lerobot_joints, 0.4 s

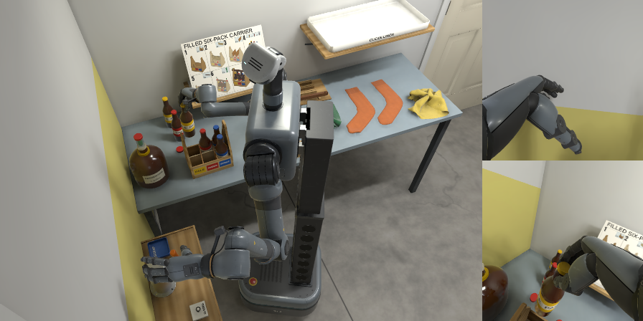R joints -5 31 -20 137 -21 -97 84, 474 -296 364, 38 1 -93, 53 -82 21, 19, tips 16 29 123, 25 64 124, 6 64 124, -14 42 57. L joints -11 19 79 141 83 -87 32, 313 512 554, 70 -46 -55, -69 -64 -34, 96, tips 17 13 122, 29 -106 123, 6 -107 125, -18 -107 121. Torso joints 854. Base. Camera -22 966 1565, 13 -62 -77, -99 -13 -6
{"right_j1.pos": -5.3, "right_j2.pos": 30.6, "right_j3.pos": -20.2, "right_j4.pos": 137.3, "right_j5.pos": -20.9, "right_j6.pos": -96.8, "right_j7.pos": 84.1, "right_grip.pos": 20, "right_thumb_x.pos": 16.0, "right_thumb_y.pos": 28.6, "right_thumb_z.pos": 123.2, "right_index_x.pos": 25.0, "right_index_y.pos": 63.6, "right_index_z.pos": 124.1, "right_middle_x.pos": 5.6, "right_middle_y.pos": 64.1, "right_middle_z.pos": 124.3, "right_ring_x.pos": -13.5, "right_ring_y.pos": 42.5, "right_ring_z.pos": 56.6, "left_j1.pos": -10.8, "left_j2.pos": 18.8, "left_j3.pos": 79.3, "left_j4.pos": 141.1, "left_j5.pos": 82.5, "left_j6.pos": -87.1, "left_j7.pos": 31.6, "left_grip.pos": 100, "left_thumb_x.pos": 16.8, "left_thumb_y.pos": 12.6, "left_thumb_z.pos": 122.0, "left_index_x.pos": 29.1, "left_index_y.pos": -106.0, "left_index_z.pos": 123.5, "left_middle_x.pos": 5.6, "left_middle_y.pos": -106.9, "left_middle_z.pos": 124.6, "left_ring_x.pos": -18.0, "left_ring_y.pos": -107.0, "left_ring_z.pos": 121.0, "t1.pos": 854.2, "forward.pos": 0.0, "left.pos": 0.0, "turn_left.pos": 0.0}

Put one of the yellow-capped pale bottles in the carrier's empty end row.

{"right_j1.pos": -7.5, "right_j2.pos": 30.6, "right_j3.pos": -21.2, "right_j4.pos": 135.7, "right_j5.pos": -22.3, "right_j6.pos": -93.5, "right_j7.pos": 86.0, "right_grip.pos": 4, "right_thumb_x.pos": 20.9, "right_thumb_y.pos": 55.6, "right_thumb_z.pos": 113.2, "right_index_x.pos": 24.1, "right_index_y.pos": 51.7, "right_index_z.pos": 120.2, "right_middle_x.pos": 5.6, "right_middle_y.pos": 50.2, "right_middle_z.pos": 118.3, "right_ring_x.pos": -13.3, "right_ring_y.pos": 41.7, "right_ring_z.pos": 57.2, "left_j1.pos": -10.9, "left_j2.pos": 18.7, "left_j3.pos": 79.3, "left_j4.pos": 141.1, "left_j5.pos": 82.6, "left_j6.pos": -87.1, "left_j7.pos": 31.4, "left_grip.pos": 100, "left_thumb_x.pos": 16.8, "left_thumb_y.pos": 12.6, "left_thumb_z.pos": 122.0, "left_index_x.pos": 29.1, "left_index_y.pos": -105.9, "left_index_z.pos": 123.5, "left_middle_x.pos": 5.6, "left_middle_y.pos": -106.9, "left_middle_z.pos": 124.6, "left_ring_x.pos": -18.0, "left_ring_y.pos": -107.0, "left_ring_z.pos": 121.0, "t1.pos": 854.9, "forward.pos": 0.0, "left.pos": 0.0, "turn_left.pos": 0.0}
